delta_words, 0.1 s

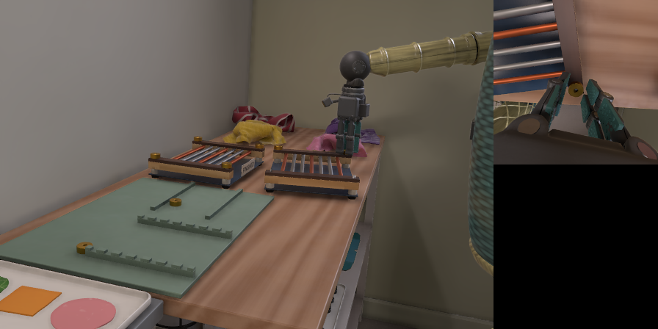R 308 291 1421, 0 100 -1, 53 1 85, 32. Base. Camera 366, 1 24 97, 100 -5 0

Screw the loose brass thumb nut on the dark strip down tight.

R right 0 ccw 19 close 17 B500500500
